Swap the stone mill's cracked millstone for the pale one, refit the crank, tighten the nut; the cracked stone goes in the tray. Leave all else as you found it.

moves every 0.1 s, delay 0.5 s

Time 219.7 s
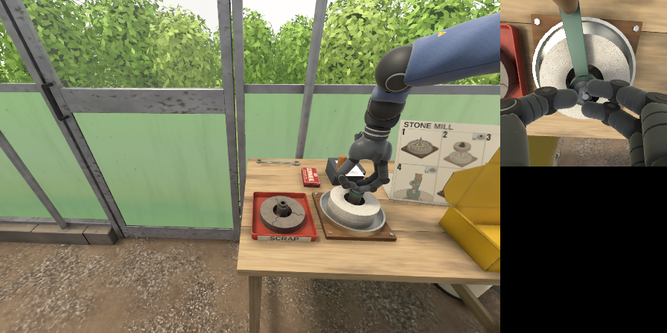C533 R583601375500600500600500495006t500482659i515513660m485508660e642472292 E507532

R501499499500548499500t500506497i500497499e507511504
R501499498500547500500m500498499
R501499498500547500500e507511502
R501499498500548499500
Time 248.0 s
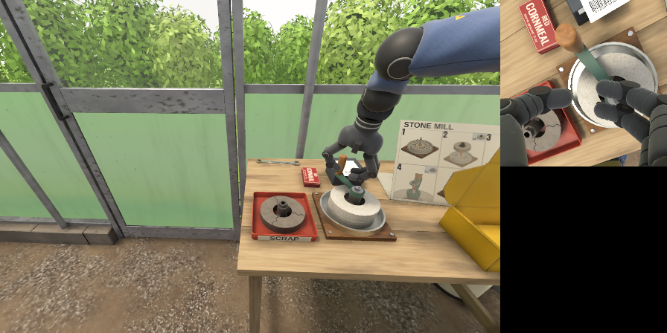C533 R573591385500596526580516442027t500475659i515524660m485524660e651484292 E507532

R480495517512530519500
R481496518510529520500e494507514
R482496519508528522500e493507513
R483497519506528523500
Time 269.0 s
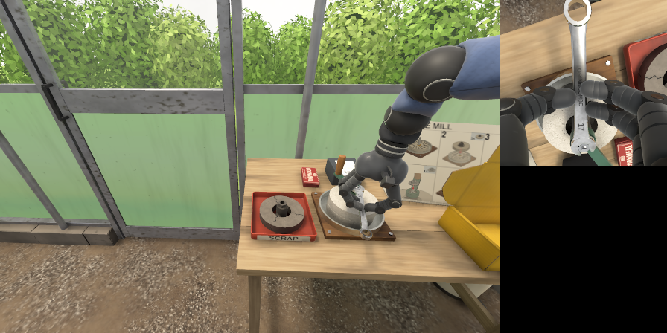C533 R575600354491600503409491540007t500479660i515505655m485513661e661487281 E507532

R498498500500496501500
R499499500500496500500
hold
hold
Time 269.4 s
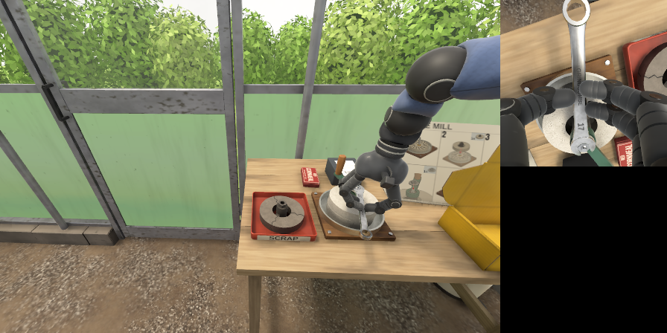C533 R575600354491600503409491540007t500479660i515504656m485513661e660486281 E507532

R499498500500498501500m500490494
R500498500500497501500
R500499500500498500500t500514492
Rt500513492
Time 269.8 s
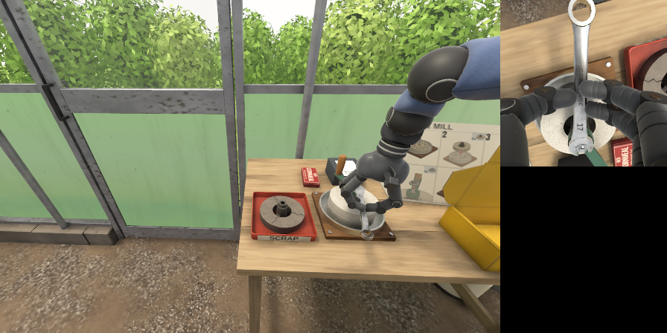C533 R575600353491600503407491535006t500480660i515504656m485513660e661487280 E507532

Rm500488493
hold
Ri500494501
Ri500504504
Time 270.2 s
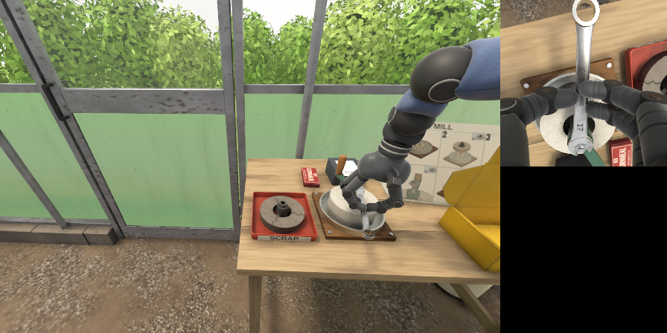C533 R576600353490599503406490532005t500482660i515504656m485514661e662487279 E507532

Ri500506505
Ri500508506
Ri500508505
Ri500510506
Ri500512506
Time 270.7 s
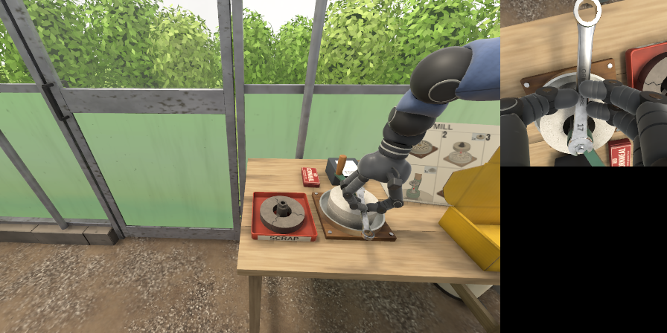C533 R576601353491600503405490531004t500482660i515503656m485514661e662487279 E507532

hold
hold
hold
Ri500494501
hold
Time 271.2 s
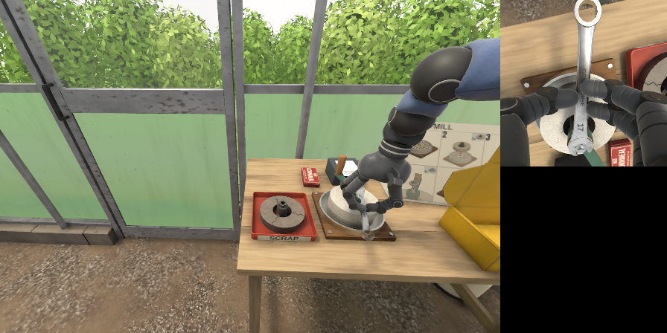C533 R576601353490600502405490531005t500482660i515506659m485514661e662487279 E507532

hold
Ri500494501
Ri500494501
Ri500494501
hold
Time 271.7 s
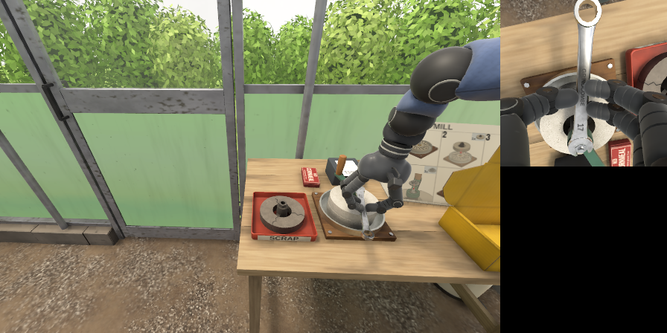C533 R576601353490600502405490531007t500482660i515509659m485514661e662487279 E507532

hold
hold
R498498501500501500500t500508496i500503500m500496498
R497498501500503500500t500512493i500499498m500492496
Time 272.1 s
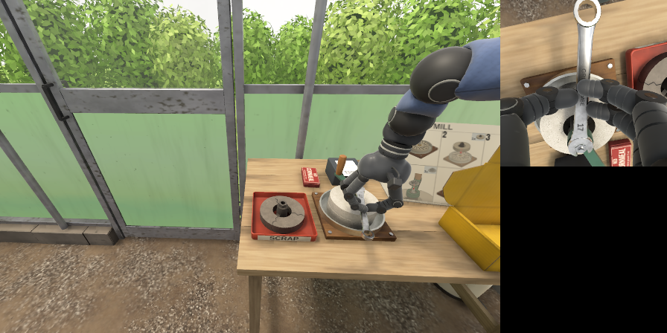C533 R576601353490600502406490531002t500482660i515500658m485514661e662487279 E507532

Rt500516490i500496496m500489494
R497498501
hold
hold
hold
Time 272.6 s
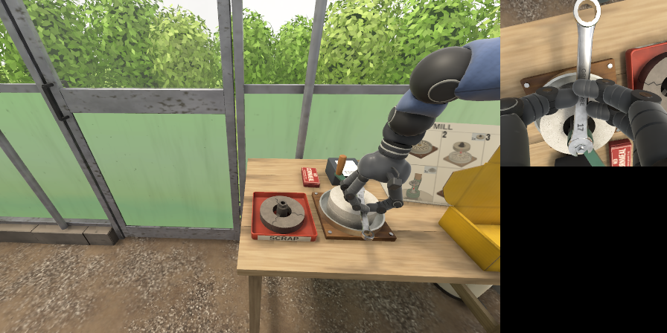C533 R576601353490600502406490531001t500482660i515497658m485514661e662487279 E507532

R496498501500501500500t500513493i500498498m500490495
R496499501500502500500t500505497i500499499m500496498
Rt500499500i500501500m500501500
Rt500498500i500502500m500502500
Rt500498499i500504500m500505500
Rt500498498i500505500m500506500
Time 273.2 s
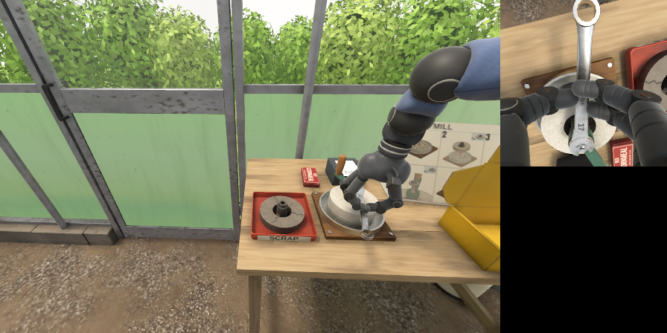C533 R576600353491600503406490533000t500483660i515496656m485515661e662487280 E507532

Rt500498499i500516503m500504500
Rt500500498i500516503m500500499
Ri500514503
Rt500503499
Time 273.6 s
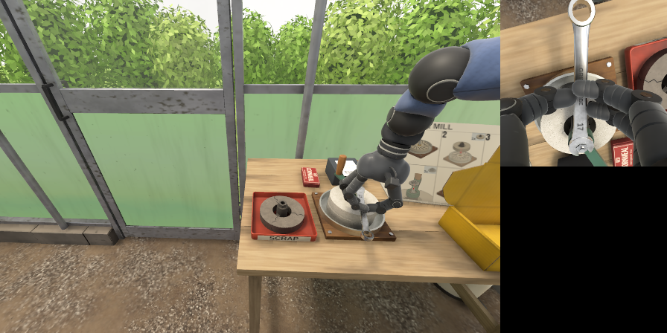C533 R575601353491600503407490535004t500479661i515496656m485515661e662487280 E507532

Rt500504500i500504501m500499500
hold
Rt500502500
hold
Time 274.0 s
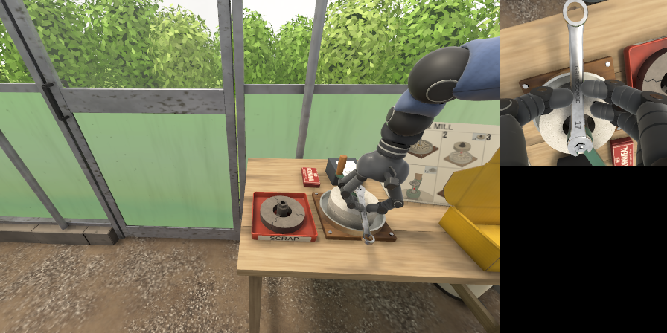C533 R575601353491600503407490535016t500476660i515509658m485520661e662487280 E507532

hold
hold
hold
hold
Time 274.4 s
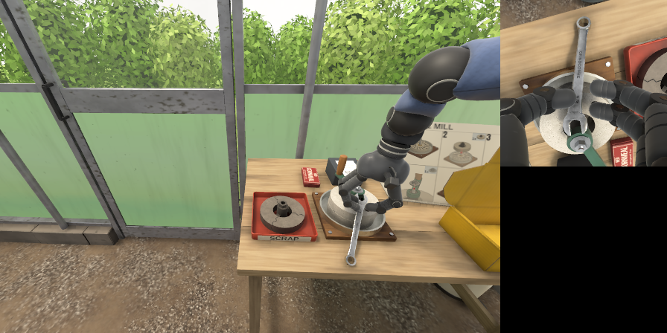C533 R575601353491600503407490535015t500480659i515517660m485518660e662487280 E507532

hold
hold
hold
hold
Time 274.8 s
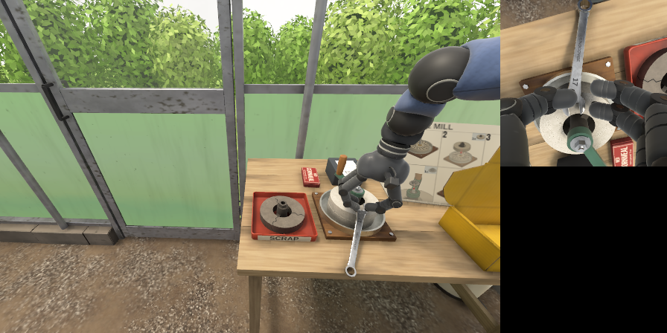C533 R575601353491600503407490535014t500481659i515517660m485518660e662487280 E507532

hold
hold
hold
hold
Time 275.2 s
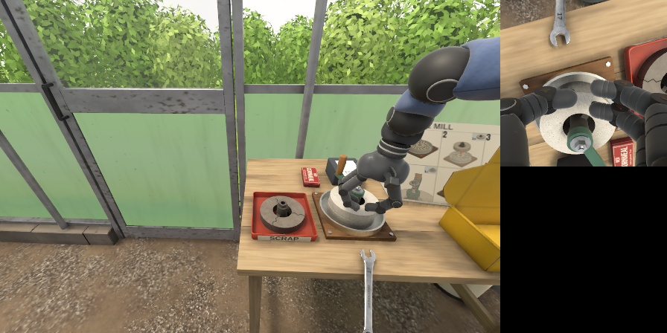C533 R575601353491600503407490535014t500481659i515517660m485518660e662487280 E507532

hold
hold
hold
hold
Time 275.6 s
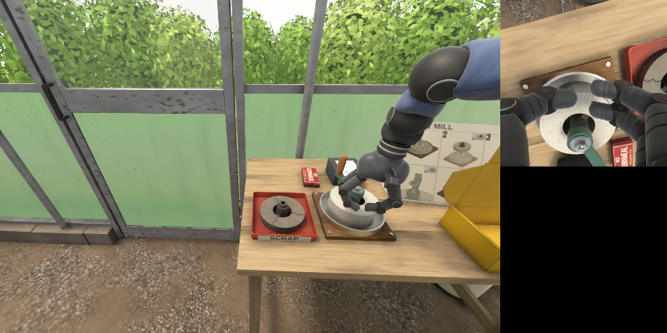C533 R575601353491600503407490535014t500481659i515517660m485518660e662487280 E507532

hold
E494507
E476529
E451561
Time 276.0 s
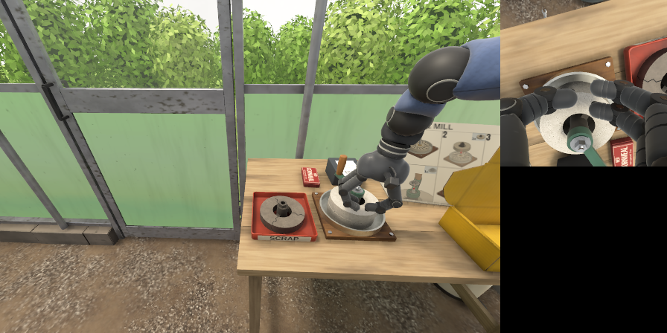C533 R575601353491600503407490535014t500481659i515517660m485518660e662487280 E507532

E427591
E416605
E420600
E441574
hold
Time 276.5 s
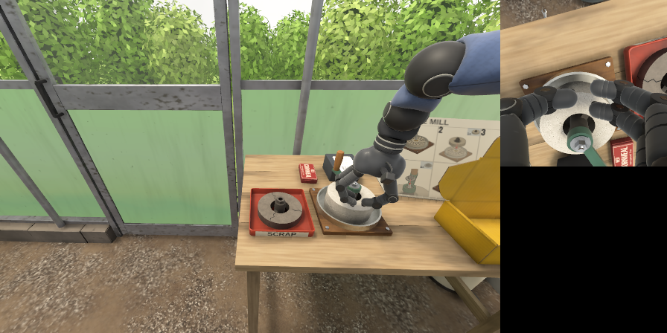C534 R574600354491600503406490534014t500481659i515517660m485518660e661487282 E506533

hold
hold
hold
hold
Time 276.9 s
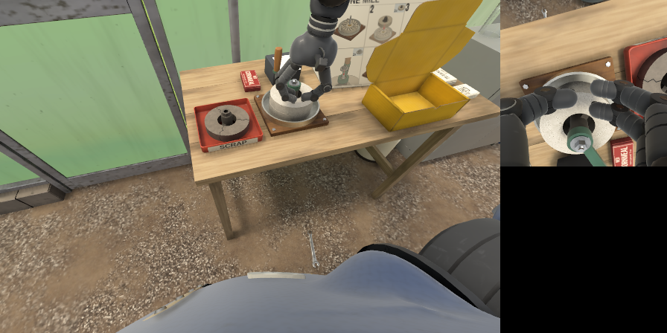C559 R527591378490600499400490501014t500481659i515517660m485518660e633477339 E487558

hold
hold
B500500497
B500500490
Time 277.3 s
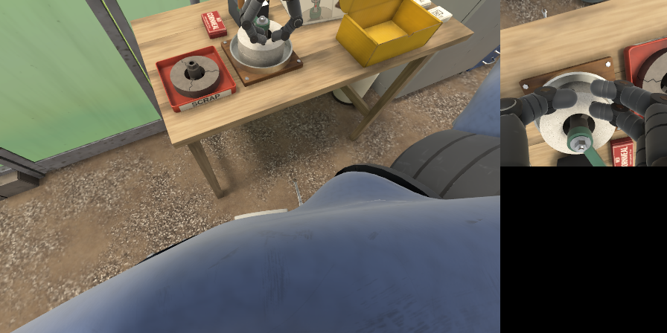C567 R510588383490600498401490489014t500481659i515517660m485518660e620475356 E480566

B500500479
B500500467
B500500457
B500500447
B500500440
B500500433
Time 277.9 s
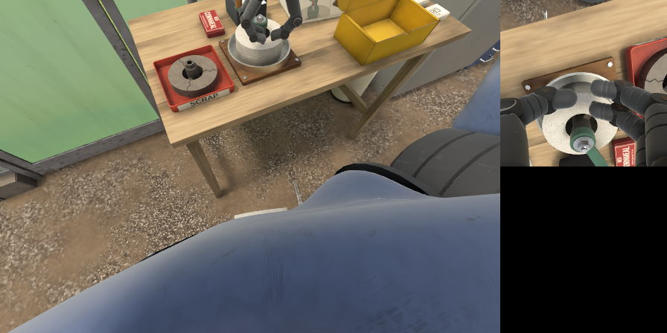C567 R510588383491600498401490489014t500481659i515517660m485518660e620475356 E480566

B500500427
B500500423
B500500422
B500500422
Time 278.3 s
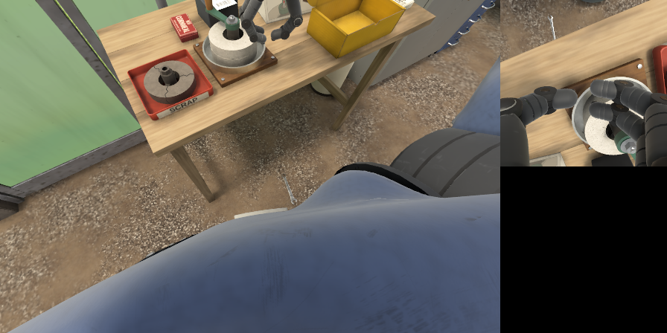C567 R510588383490600498401490489014t500481659i515517660m485518660e623475353 E480566

B500500423
B500500427
B500500433
B500500440
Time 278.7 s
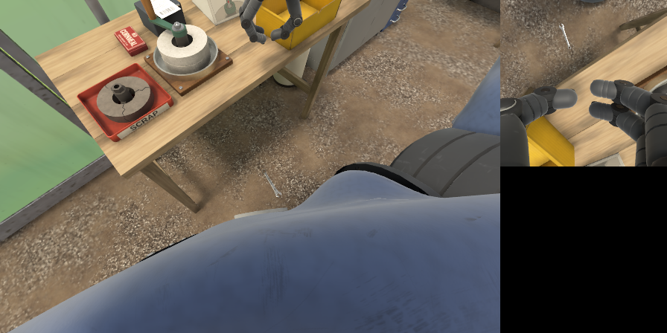C567 R510588383490600498401490489014t500481659i515517660m485518660e620475356 E480566

B500500448
B500500457
B500500468
B500500479
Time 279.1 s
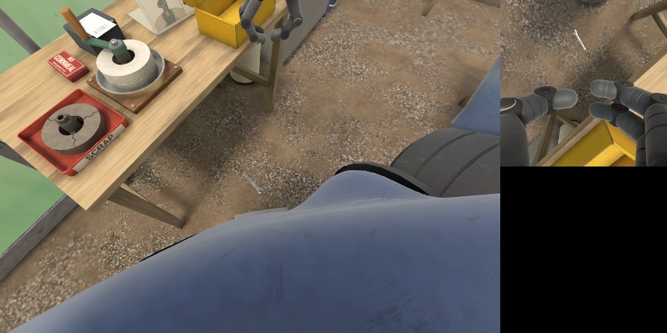C567 R510588383490599498401490489014t500481659i515517660m485518660e620475356 E480566

B500500490
hold
hold
hold
